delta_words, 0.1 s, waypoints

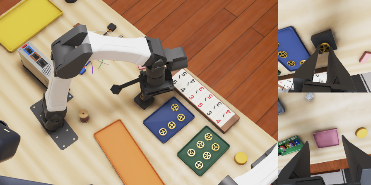R 322 1276 374, 0 100 -5, -63 4 78, 75. L -15 1350 712, 5 100 1, -21 0 98, 23. Camera 2191, -2 88 47, 100 2 0

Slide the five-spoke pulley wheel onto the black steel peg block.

L down 8 tipleft 1 close 10
